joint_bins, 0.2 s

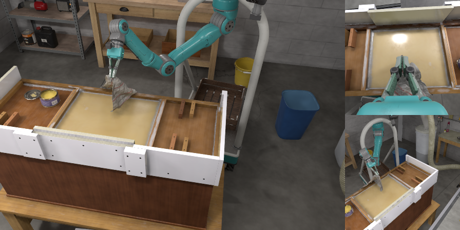R joints 39 62 83 31 -110 153, 978 -405 1212, 66 9 -75, 14 -99 0, 1. Camera 2028 219 2016, -72 -22 -66, -31 95 2

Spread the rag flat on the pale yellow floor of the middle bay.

129 124 119 125 141 123 0
